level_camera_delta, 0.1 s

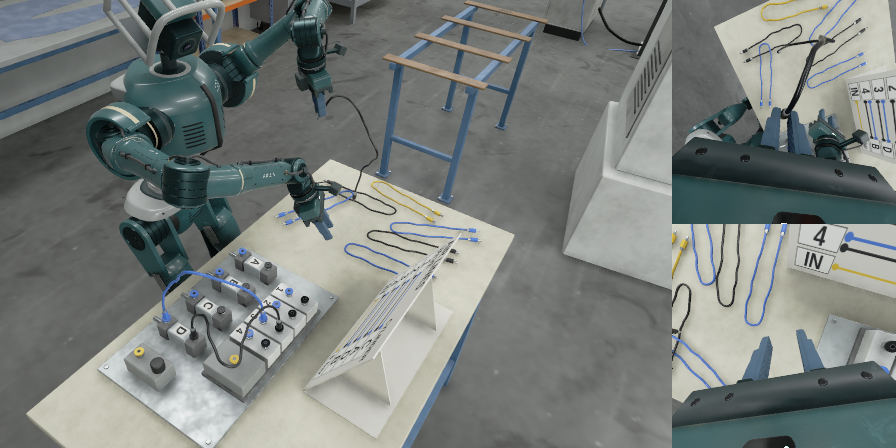R 34 884 979, 46 89 0, -3 2 -100, 35. L -1 627 1152, 18 98 11, 40 3 -92, 11. Base. Camera 1038, 4 66 75, 100 -6 0

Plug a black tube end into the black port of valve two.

R500496506500470494500 L523500491489481520489
